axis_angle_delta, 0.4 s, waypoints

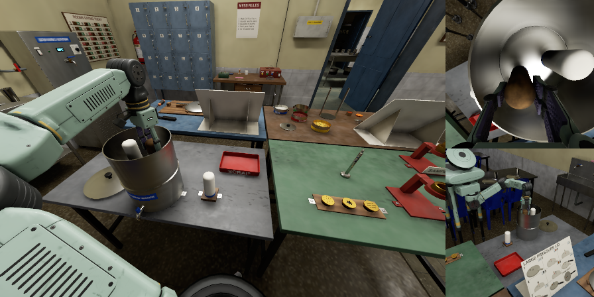R 694 252 280, 0 -1 -100, 58 82 -1, 48. Base. Camera 243 -1 608, 79 -1 -61, -2 -100 0

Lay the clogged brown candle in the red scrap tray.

position: -1.0 -1.2 11.7; rotation: 0.65 -0.44 -0.62 22.1; gripper: 3.9
base: 0.0 0.0 0.0
